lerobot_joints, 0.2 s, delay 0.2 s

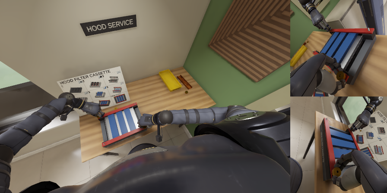R joints 16 49 -71 127 20 -48 17, 280 -74 88, -1 0 -100, 51 86 0, 20, tips 15 30 124, 24 65 126, 6 65 125, -10 43 55, -22 42 51. L joints 47 45 -70 78 102 -72 -96, 456 220 88, 1 0 -100, 42 91 0, 20, tips 17 -29 124, 24 -65 125, 6 -64 125, -10 -43 56, -22 -41 51. Torso joints 931. Base. Head -18 58. Camera 114 -21 747, 50 -16 -85, -31 -95 0
{"right_j1.pos": 16.1, "right_j2.pos": 49.1, "right_j3.pos": -71.1, "right_j4.pos": 126.8, "right_j5.pos": 20.0, "right_j6.pos": -48.3, "right_j7.pos": 17.4, "right_grip.pos": 21, "right_thumb_x.pos": 15.5, "right_thumb_y.pos": 30.2, "right_thumb_z.pos": 124.1, "right_index_x.pos": 24.0, "right_index_y.pos": 65.4, "right_index_z.pos": 125.5, "right_middle_x.pos": 5.6, "right_middle_y.pos": 65.0, "right_middle_z.pos": 125.4, "right_ring_x.pos": -9.9, "right_ring_y.pos": 43.2, "right_ring_z.pos": 55.5, "right_little_x.pos": -22.0, "right_little_y.pos": 42.2, "right_little_z.pos": 50.5, "left_j1.pos": 46.8, "left_j2.pos": 45.0, "left_j3.pos": -70.2, "left_j4.pos": 77.6, "left_j5.pos": 102.2, "left_j6.pos": -71.5, "left_j7.pos": -96.0, "left_grip.pos": 21, "left_thumb_x.pos": 16.6, "left_thumb_y.pos": -29.3, "left_thumb_z.pos": 124.0, "left_index_x.pos": 23.6, "left_index_y.pos": -64.8, "left_index_z.pos": 125.3, "left_middle_x.pos": 6.0, "left_middle_y.pos": -64.1, "left_middle_z.pos": 125.0, "left_ring_x.pos": -9.9, "left_ring_y.pos": -42.7, "left_ring_z.pos": 56.0, "left_little_x.pos": -21.7, "left_little_y.pos": -41.3, "left_little_z.pos": 51.1, "t1.pos": 930.5, "forward.pos": 0.0, "left.pos": 0.0, "turn_left.pos": 0.0, "pan.pos": -18.1, "tilt.pos": 58.0}

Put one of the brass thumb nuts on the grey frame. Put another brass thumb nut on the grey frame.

{"right_j1.pos": -8.2, "right_j2.pos": 32.4, "right_j3.pos": -57.3, "right_j4.pos": 128.9, "right_j5.pos": -20.1, "right_j6.pos": -73.9, "right_j7.pos": 54.6, "right_grip.pos": 6, "right_thumb_x.pos": 15.5, "right_thumb_y.pos": 40.2, "right_thumb_z.pos": 121.3, "right_index_x.pos": 22.8, "right_index_y.pos": 58.1, "right_index_z.pos": 123.5, "right_middle_x.pos": 5.5, "right_middle_y.pos": 57.4, "right_middle_z.pos": 122.6, "right_ring_x.pos": -10.1, "right_ring_y.pos": 43.5, "right_ring_z.pos": 55.4, "right_little_x.pos": -21.3, "right_little_y.pos": 41.3, "right_little_z.pos": 51.0, "left_j1.pos": 56.3, "left_j2.pos": 31.7, "left_j3.pos": -80.4, "left_j4.pos": 65.2, "left_j5.pos": 94.8, "left_j6.pos": -95.8, "left_j7.pos": -132.9, "left_grip.pos": 6, "left_thumb_x.pos": 14.7, "left_thumb_y.pos": -38.1, "left_thumb_z.pos": 121.8, "left_index_x.pos": 23.5, "left_index_y.pos": -60.4, "left_index_z.pos": 124.3, "left_middle_x.pos": 5.9, "left_middle_y.pos": -58.5, "left_middle_z.pos": 123.1, "left_ring_x.pos": -10.0, "left_ring_y.pos": -42.9, "left_ring_z.pos": 55.8, "left_little_x.pos": -21.1, "left_little_y.pos": -40.6, "left_little_z.pos": 51.8, "t1.pos": 929.9, "forward.pos": 0.0, "left.pos": 0.0, "turn_left.pos": 0.0, "pan.pos": -18.2, "tilt.pos": 57.9}
